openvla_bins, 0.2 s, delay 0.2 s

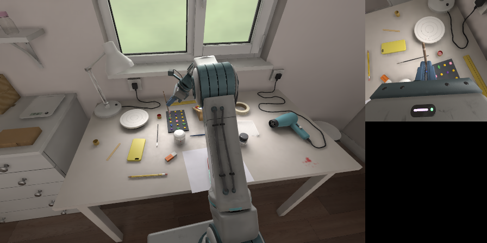R -71 -95 847, -59 55 59, 10 -67 73, 5. Base. Head -11 42. Camera 1421, 0 -74 -67

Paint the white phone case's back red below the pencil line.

150 145 104 128 138 114 1 128 128 128 128 128
